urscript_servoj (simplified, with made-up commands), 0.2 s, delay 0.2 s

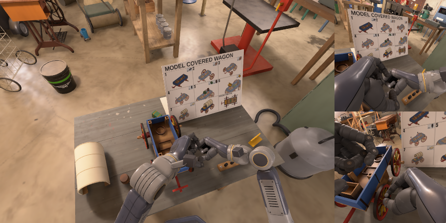R joints 60 6 -62 112 50 -75 17, 422 -31 98, -14 76 -64, 99 17 -1, 0, tips 15 34 124, 16 55 125, 7 45 63, -10 42 56, -22 42 51. L joints 36 23 -61 127 36 -76 58, 395 -34 199, -8 -76 -64, -100 10 0, 20, tips 16 -22 107, 17 -71 108, 6 -43 74, -10 -40 66, -22 -39 60. Torso joints 536. Base. Camera 204 122 731, 57 -10 -81, -16 -99 2
right: servoj([1.0422, 0.1071, -1.0767, 1.9574, 0.8681, -1.3021, 0.2929])
right: rq_move(254)
right: set_thumb([0.015, 0.034, 0.124])
right: set_index([0.016, 0.055, 0.125])
right: set_middle([0.007, 0.045, 0.063])
right: set_ring([-0.010, 0.042, 0.056])
right: set_little([-0.022, 0.042, 0.051])
left: servoj([0.6351, 0.4074, -1.0577, 2.2111, 0.6249, -1.3253, 1.0073])
left: rq_move(203)
left: set_thumb([0.016, -0.022, 0.107])
left: set_index([0.017, -0.071, 0.108])
left: set_middle([0.006, -0.043, 0.074])
left: set_ring([-0.010, -0.040, 0.066])
left: set_little([-0.022, -0.039, 0.060])
set_torso([0.536])
set_base([0.000, 0.000, 0.0000])

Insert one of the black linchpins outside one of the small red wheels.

right: servoj([1.0546, 0.0755, -1.0715, 1.9431, 0.8603, -1.3020, 0.2505])
right: rq_move(255)
right: set_thumb([0.019, 0.059, 0.113])
right: set_index([0.021, 0.032, 0.114])
right: set_ring([-0.011, 0.043, 0.056])
right: set_little([-0.022, 0.042, 0.050])
left: set_thumb([0.016, -0.023, 0.107])
left: set_middle([0.006, -0.044, 0.074])
left: set_little([-0.021, -0.039, 0.059])
set_base([0.000, 0.000, 0.0002])
